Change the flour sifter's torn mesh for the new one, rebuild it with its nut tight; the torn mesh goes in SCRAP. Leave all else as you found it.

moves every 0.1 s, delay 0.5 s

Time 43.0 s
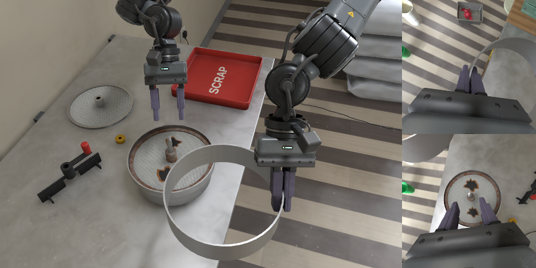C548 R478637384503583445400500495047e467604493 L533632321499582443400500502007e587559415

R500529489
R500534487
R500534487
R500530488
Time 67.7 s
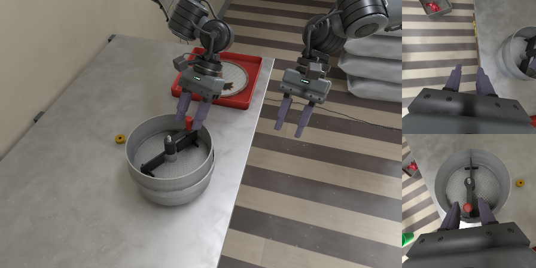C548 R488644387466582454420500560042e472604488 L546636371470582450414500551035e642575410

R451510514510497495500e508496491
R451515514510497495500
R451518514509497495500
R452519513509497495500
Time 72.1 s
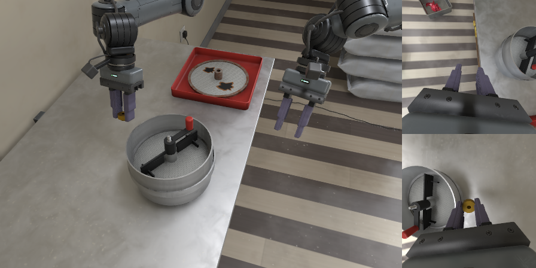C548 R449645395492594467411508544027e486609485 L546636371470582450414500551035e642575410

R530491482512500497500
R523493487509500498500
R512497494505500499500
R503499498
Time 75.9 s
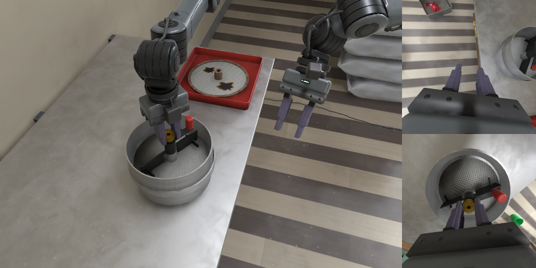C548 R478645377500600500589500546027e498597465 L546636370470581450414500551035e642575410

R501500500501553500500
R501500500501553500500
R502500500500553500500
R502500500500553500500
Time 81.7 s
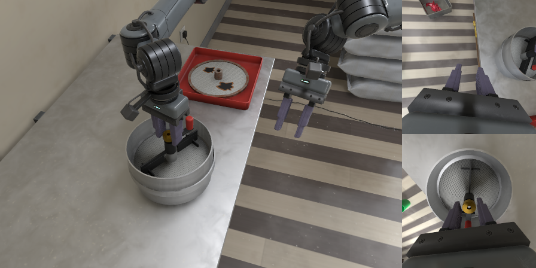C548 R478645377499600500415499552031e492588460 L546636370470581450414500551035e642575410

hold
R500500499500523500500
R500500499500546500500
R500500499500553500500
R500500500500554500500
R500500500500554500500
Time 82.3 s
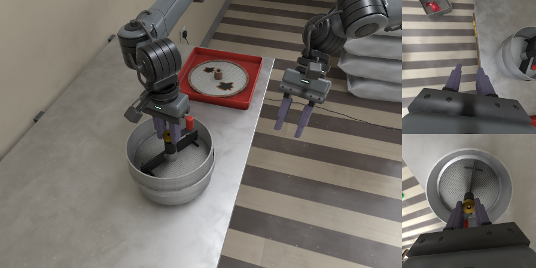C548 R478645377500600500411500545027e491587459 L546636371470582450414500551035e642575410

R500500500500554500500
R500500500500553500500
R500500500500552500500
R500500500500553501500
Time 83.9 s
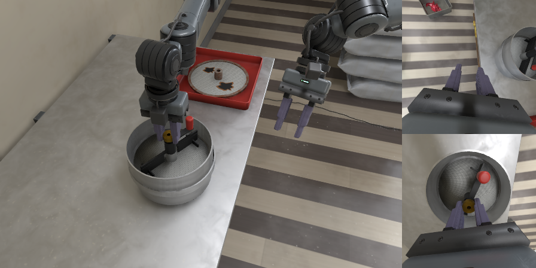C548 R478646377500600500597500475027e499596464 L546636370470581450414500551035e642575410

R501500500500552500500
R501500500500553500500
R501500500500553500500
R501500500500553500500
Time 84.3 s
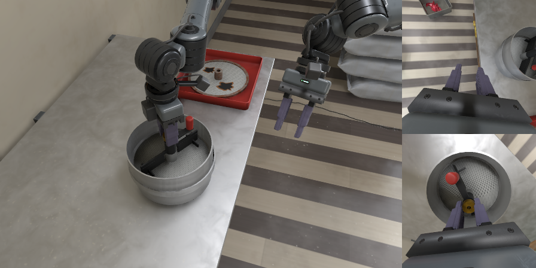C548 R478646377500600500538500408027e500593461 L546636371470582450414500551035e642575410

R501500499500553500500
R501500499500553500500
R501500499500552500500
R501500499500552500500
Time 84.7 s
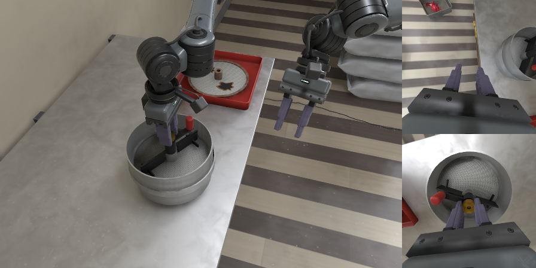C548 R478646377500600500459500409027e503586455 L546636370470581450414500551035e642575410

R501500499500550500510
R501500499500536500500
R501500499500520500500
R501500499500509500500
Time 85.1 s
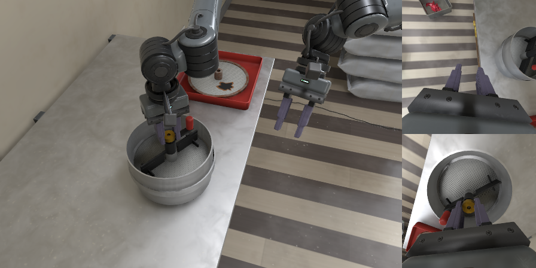C548 R478646377500600500405500469027e506578450 L546636371470581450414500551035e642575410

R500500500
hold
hold
hold
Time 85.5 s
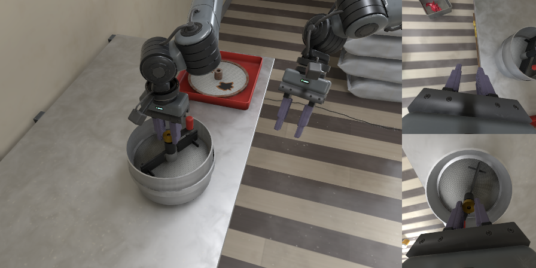C548 R478646377500600500407500538028e507573448 L546636371470581450414500551035e642575410

hold
R500500500500477500500e500507503
R500500500500454500500
R500500500500447500500
R499500500500447500500e497513507
R499500500500447500500
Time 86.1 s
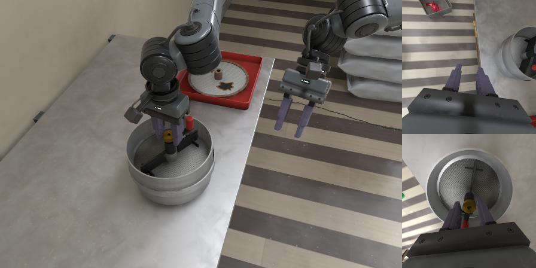C548 R478646377500600500411500545037e507572448 L546636371470582450414500551035e642575410

R500501500500447500500
R500500500500447499500e494518510
R500500500500447499500
R500500500500447500500
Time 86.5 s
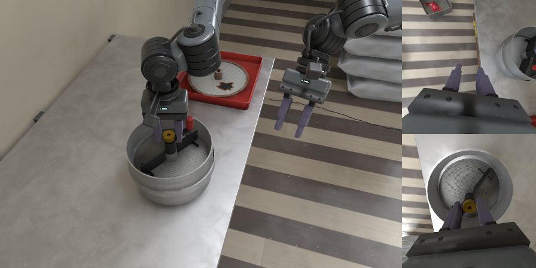C548 R478646377500600500400500492037e507576449 L546636371470582450414500551035e642575410

R500500500500447500500
R500500500500447500500
R500500500500447500500
R500500500500448499500
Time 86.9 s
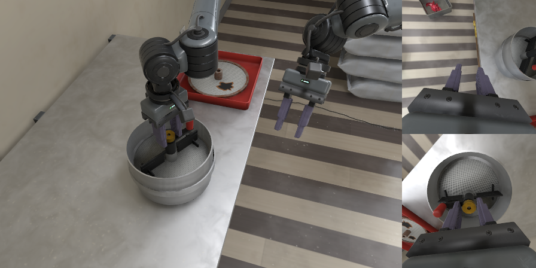C548 R478646377500600500431500428037e505583453 L546636371470582450414500551035e642575410

R500500500500448499500
R500500500500447500500
R500501500500448500500
R499500500500448499500
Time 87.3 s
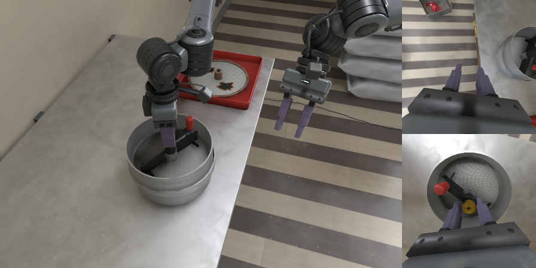C548 R478646377500600500517500401037e501590459 L546636371470582450414500551035e642575410

R500500500500447499500
R500500500500447500500
R500500500499447500500
R500500500500447499500
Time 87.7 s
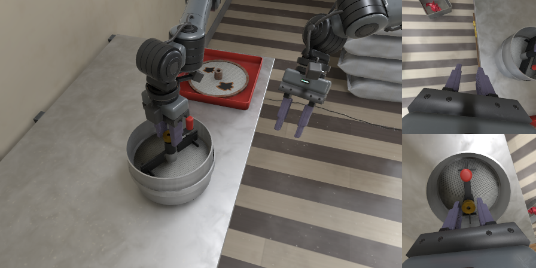C548 R478646377500600501577501437037e499595463 L546636370470582450414500551035e642575410

R500500500500448500500
R500500499500447500500
R500500500500447500500
R500499499500447500500
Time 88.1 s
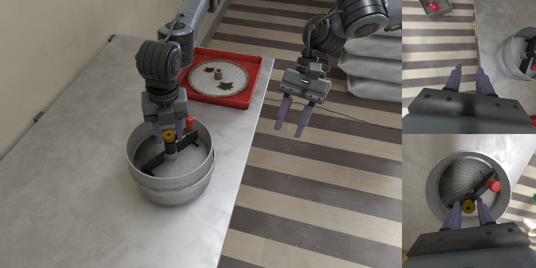C548 R478646377500600501597500523037e499597465 L546636371470582450414500551035e642575410

R500500500500447499500
R500500500500447499500
R500500500500448500500
R500500500500448500500
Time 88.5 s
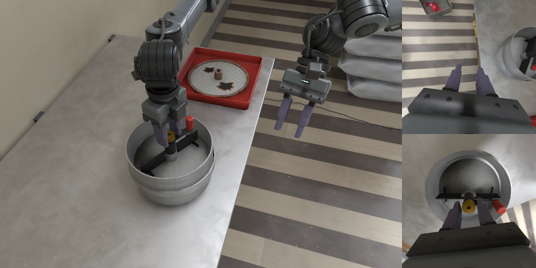C548 R478646377500600500549500587037e498597465 L546636371470582450414500551035e642575410

R500500500500450500479
R500500500500464500500
R500500500500480500500
R500500500500491500500
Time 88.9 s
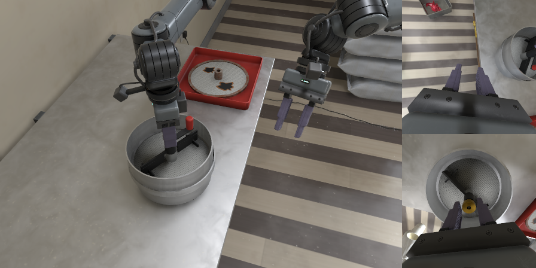C548 R478646377500600500469500595037e495594462 L546636371470581450414500551035e642575410

hold
hold
hold
hold
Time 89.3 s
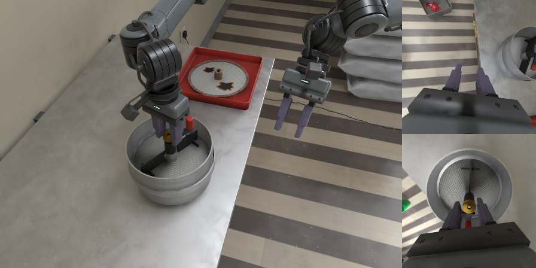C548 R478646377499600500417500556037e492588459 L546636371470581450414500551035e642575410

hold
R500500500500523500500
R500500500500547500500
R500500500500554500500
R501500500500554500500
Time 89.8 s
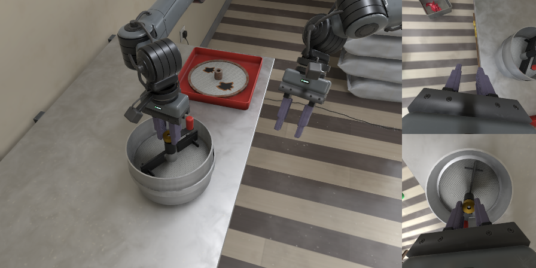C548 R478646377499600500411500545027e491588459 L546636371470582450414500551035e642575410

R501500500500554500500
R500500500500554500500
R500500500500554500500
R500500500500554500500
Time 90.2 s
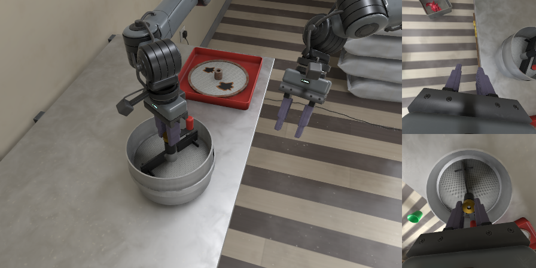C548 R478646377499600500440500580027e493590460 L546636371470582450414500551035e642575410

R500500500500553500500
R500500500500553500500
R500500500500554500500
R500500500500553500500
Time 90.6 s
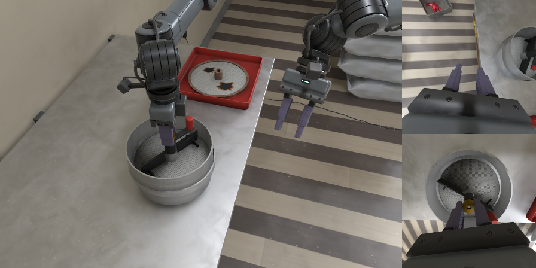C548 R478646377500600500519500598027e496595463 L546636371470582450414500551035e642575410

R501500500500553500500
R501500500500554500500
R500500500500554501500
R500500500500553501500e503492493
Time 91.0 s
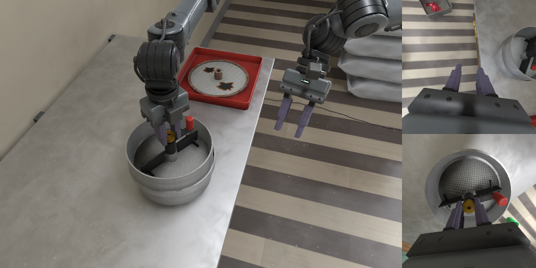C548 R478646377500600500585500552027e498597465 L546636371470582450414500551035e642575410

R500500500500553501500
R501500500500553500500
R501500500500553500500
R501500500500554500500
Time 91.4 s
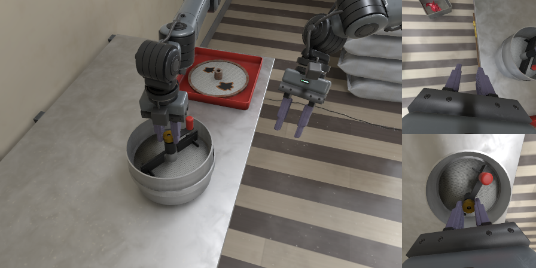C548 R478646377500600500596500472027e499597464 L546636370470581450414500551035e642575410

R501500500500554500500
R501500500500553500500
R501500500500553500500
R501500500500553500500
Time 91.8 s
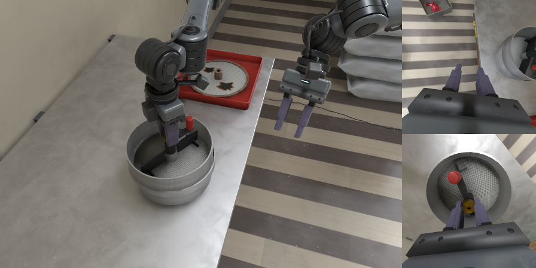C548 R478646377500600500544500410027e500593461 L546636370470581450414500551035e642575410

R501500500501554500500
R501500500501554500500
R501500500500554500500
R501500500500553500500
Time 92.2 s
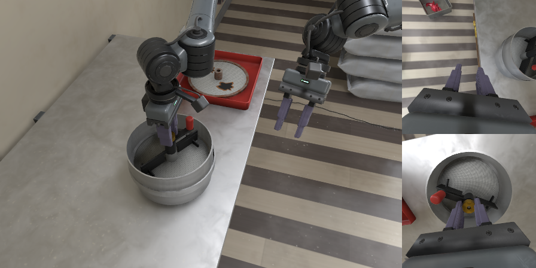C548 R478646377500600500463500407027e503587456 L546636370470581450414500551035e642575410

R501501500500552500500
R501501500500550500500
R501501500500540500500
R501502500500529500500
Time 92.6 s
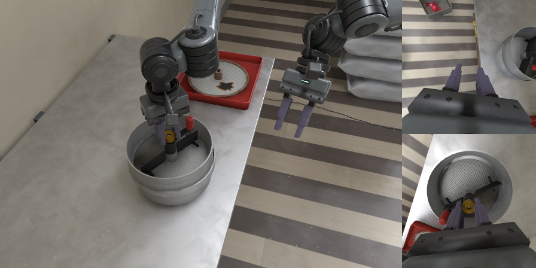C548 R478646377500600500410500456027e506579451 L546636371470581450414500551035e642575410

R501502500500516500500
hold
hold
R501501500500507500500e500502501
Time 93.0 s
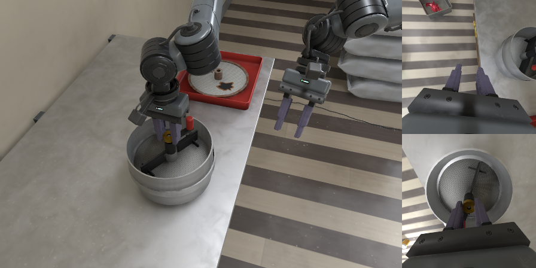C548 R478646377500600500409500541027e507573448 L546636370470581450414500551035e642575410

R501501500500512500500
R500501500500509500500
hold
hold
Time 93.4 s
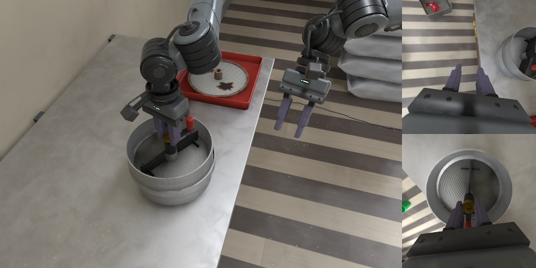C548 R478646377499600500418500557027e507571447 L546636370470581450414500551035e642575410

R500501501500501500517
hold
hold
hold
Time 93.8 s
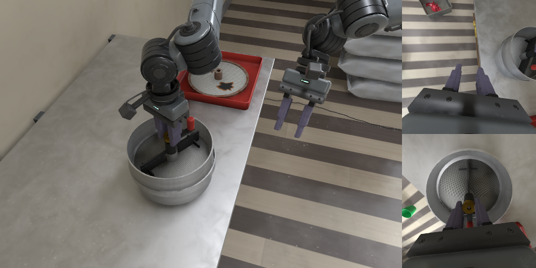C548 R478646377500600500424499565028e507571447 L546636370470581450414500551035e642575410

hold
hold
R500499500499500500500
R499492501496500499500e503512505
R496485501493501499500e502523510
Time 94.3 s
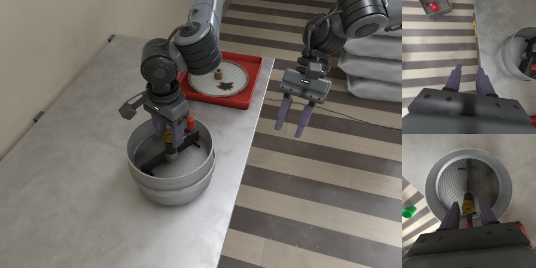C548 R478646377500600500424499565045e507572447 L546636371470582450414500551035e642575410

R490483501491502500500e491534518
R498489505494500499500e481542526
R505494508496499498500e479534525
R505495509496499498500e484522519
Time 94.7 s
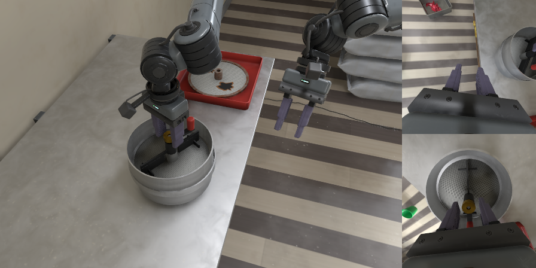C548 R478646377500600499425501566045e507572448 L546636370470581450414500551035e642575410

R501492506495499499500e486516516
R499492506495500499500e486515516
R497489514492500498500e479524527
R496483523487500497500e476532541
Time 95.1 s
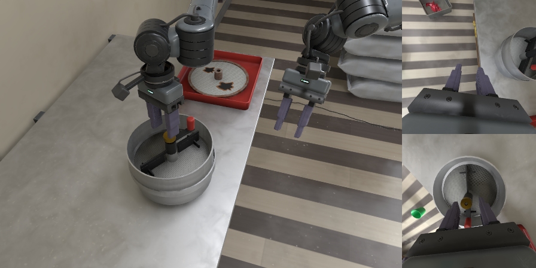C548 R477640379501599488425508566045e504586455 L545636371470581450414500551035e642575410

R495480528485500497500e484533545
R496479528485500497500e497530542
R496481524487500497500e507524534
R495485520489500498500e512517524
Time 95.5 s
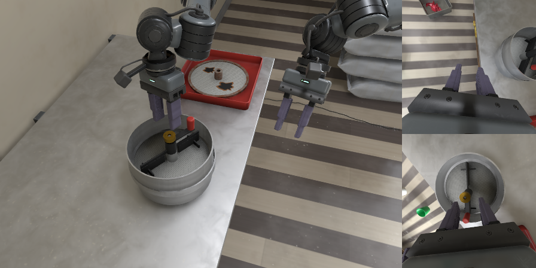C548 R477636382503598480425515564045e497595463 L546636370470582450414500551035e642575410

R497491511493500499500e510510514
R499497504e505504505
hold
hold
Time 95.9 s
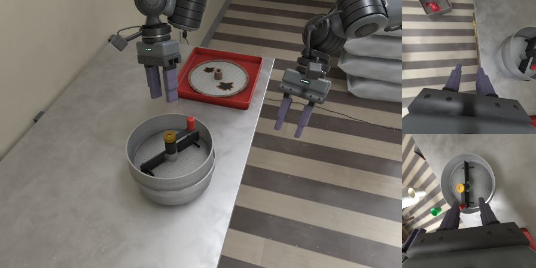C548 R476627394507591459426533559045e490609482 L546636371470582450414500551035e642575410

hold
hold
hold
hold
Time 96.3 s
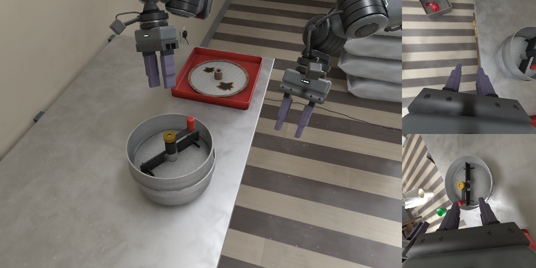C548 R475624398508587451426538556045e494614489 L546636371470582450414500551035e642575410

hold
hold
hold
hold
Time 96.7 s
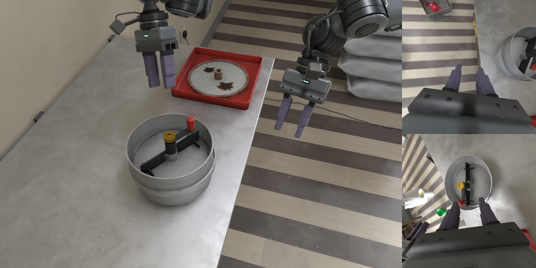C548 R474624398508587451426538556045e494614489 L546636371470582450414500551035e642575410

hold
hold
hold
hold
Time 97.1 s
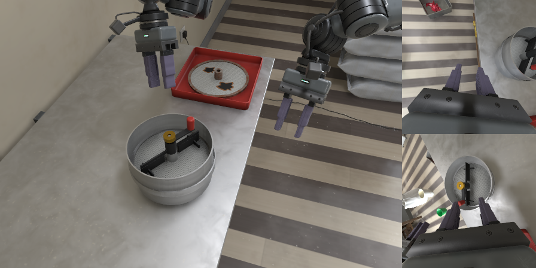C548 R474624398508587451426538556045e494614489 L546636371470582450414500551035e642575410

done
